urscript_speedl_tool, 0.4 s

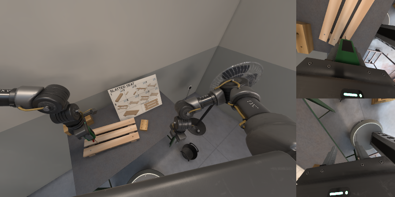R 181 686 256, 0 100 0, 33 0 -94, 57. L -330 543 220, -1 100 0, 57 0 -82, 42. Base. Camera 769, 0 74 67, 100 0 0

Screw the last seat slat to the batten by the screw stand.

speedl(in_tool([0.000, 0.000, 0.000, 0.00, 0.00, 0.00]), a=5) # right
rq_move(124) # right
speedl(in_tool([0.240, 0.016, 0.003, 0.00, 0.00, 0.00]), a=5) # left
rq_move(181) # left
set_base([0.000, 0.000, 0.000])
